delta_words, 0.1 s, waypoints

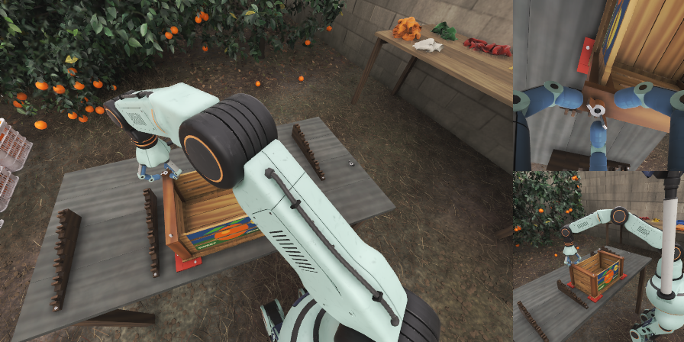R -302 536 406, 0 100 0, 12 0 -99, 36, tips 0 -26 132, 23 13 132, -23 13 133. Base. Head -18 52. Camera 721, 0 79 62, 100 0 0

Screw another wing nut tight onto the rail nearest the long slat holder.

R left 1 tipaway 0 close 9t500504500i496498500m504498500 B500500500 E504499
